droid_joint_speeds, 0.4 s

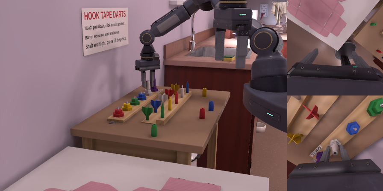R joints 42 43 14 74 -32 57 -126, 481 -506 902, -1 0 -100, 94 34 0, 31. L joints -14 12 -13 93 -18 76 5, 431 269 1140, 0 0 -100, 0 -100 0, 110. Torso joints 571. Camera 781 1034 1266, -17 -95 -26, -98 18 0

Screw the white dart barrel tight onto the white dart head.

[0.19, 0.03, 0.32, 0.02, -0.25, 0.06, -1.57, 0.87, 0.00, 0.00, 0.00, 0.00, 0.00, 0.00, 0.00, 0.00, 0.000]
